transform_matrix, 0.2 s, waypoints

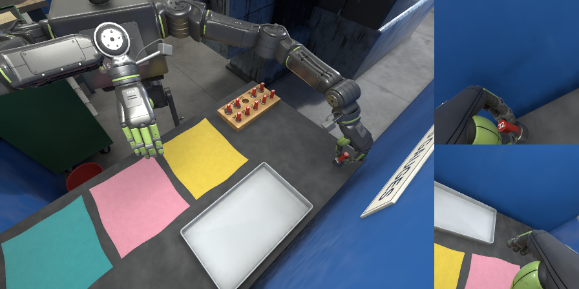R 425 45 273, 0 0 -100, 100 0 0, 96, tips 15 -12 123, 21 106 124, 4 106 125, -13 107 122, -28 104 102. L 600 595 115, 1 0 -100, -88 -47 -1, 8, tips 16 -35 124, 24 -58 125, 7 -59 125, -10 -42 56, -22 -41 51. Base. Camera 790 97 705, -53 18 -83, 34 94 -1
right matrix: 0.000 1.000 -0.002 0.425 1.000 0.000 -0.002 0.045 -0.002 -0.002 -1.000 0.273; gripper: 0.096; thumb: 0.015 -0.012 0.123; index: 0.021 0.106 0.124; middle: 0.004 0.106 0.125; ring: -0.013 0.107 0.122; little: -0.028 0.104 0.102
left matrix: 0.469 -0.883 0.010 0.600 -0.883 -0.469 0.004 0.595 0.001 -0.011 -1.000 0.115; gripper: 0.008; thumb: 0.016 -0.035 0.124; index: 0.024 -0.058 0.125; middle: 0.007 -0.059 0.125; ring: -0.010 -0.042 0.056; little: -0.022 -0.041 0.051
base: 0.000 0.000 0.000

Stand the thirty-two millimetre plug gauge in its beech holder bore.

left matrix: 0.430 -0.903 0.009 0.571 -0.903 -0.430 0.003 0.586 0.001 -0.010 -1.000 0.140; gripper: 0.000; thumb: 0.017 -0.054 0.117; index: 0.022 -0.049 0.122; middle: 0.005 -0.048 0.120; ring: -0.011 -0.043 0.055; little: -0.021 -0.041 0.051
